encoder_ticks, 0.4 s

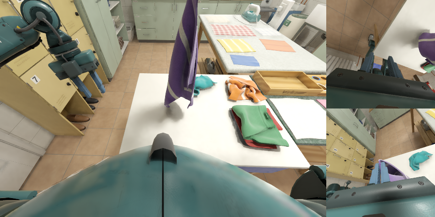R joints 120 40 -79 118 -109 78 -91, 477 -73 1294, 83 27 -50, 10 -93 -34, 4. L joints 83 57 -70 106 -74 101 -113, 408 235 1045, -17 -21 -96, 29 -94 16, 40. Torso joints 411. Base. Head 0 52. Camera 105 0 1332, 62 0 -78, 0 -100 0
3409,2505,1154,3396,804,2939,1014,4,2992,2702,1251,3250,1206,3202,760,40,411,0,0,2048,2047,2635

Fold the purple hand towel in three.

3400,2493,1188,3325,915,2968,1087,0,2962,2686,1260,3196,1275,3164,821,40,411,0,0,2048,2047,2635
